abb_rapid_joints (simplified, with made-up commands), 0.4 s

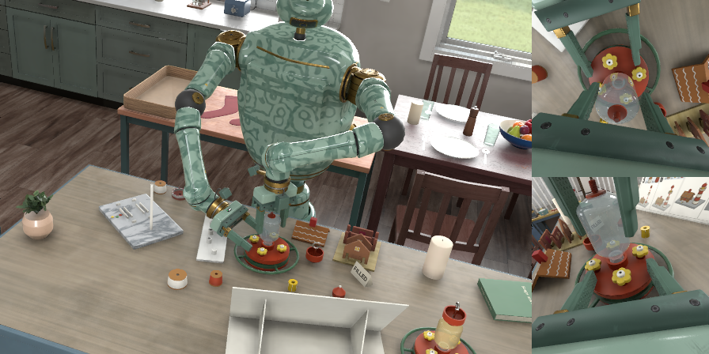R joints 84 -4 -133 48 -127 -46 60, 529 159 864, 1 95 -32, 100 -1 0, 78. L joints 100 36 -106 91 -115 90 -91, 522 197 923, 0 1 -100, -88 47 0, 64. Torso joints 321. Base. Camera 1774 768 1855, -78 -38 -50, -49 87 11
T_ROB_R: MoveAbsJ [83.6,-4.5,-133.0,47.8,-126.9,-45.9,60.5], v10, fine, tool0;
T_ROB_R: g_MoveTo 78.4;
T_ROB_L: MoveAbsJ [100.0,36.3,-106.5,90.8,-115.0,89.6,-90.5], v10, fine, tool0;
T_ROB_L: g_MoveTo 64.2;
Set_torso [321.3];
Set_base [0.0,0.0,0.0];

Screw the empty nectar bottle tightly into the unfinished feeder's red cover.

T_ROB_R: MoveAbsJ [83.0,-5.6,-134.7,46.3,-128.0,-44.9,60.7], v30, fine, tool0;
T_ROB_L: MoveAbsJ [95.8,37.1,-100.4,90.6,-120.1,93.9,-36.7], v80, fine, tool0;
Set_torso [320.4];
Set_base [0.0,-0.1,0.0];
